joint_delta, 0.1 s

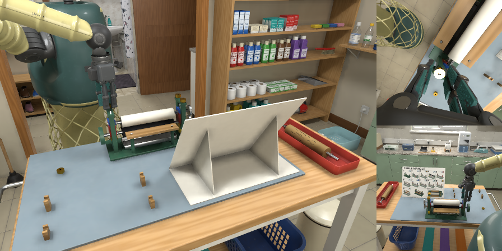R joints 129 37 56 123 -68 -68 -17, 589 -96 1067, 0 -1 -100, 100 -1 0, 33. Torso joints 664. Base. Camera 1475 -445 1439, -68 57 -46, 64 77 0

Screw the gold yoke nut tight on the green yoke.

R474516531500484479248500 B500500500
